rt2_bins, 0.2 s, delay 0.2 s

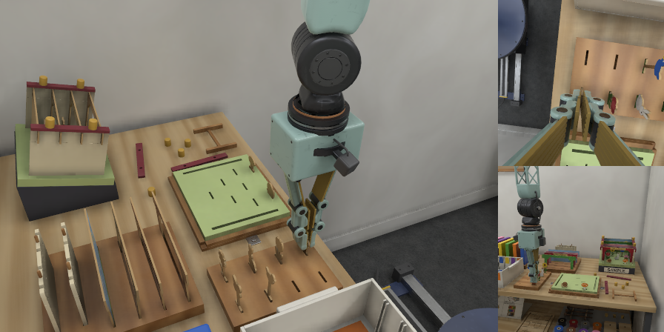R 592 -225 57, 0 0 -100, 100 0 0, 2. Base. Camera 921 273 639, -32 -74 -59, -92 40 1

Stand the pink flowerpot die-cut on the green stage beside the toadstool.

0 128 126 140 128 128 128 255 128 128 128
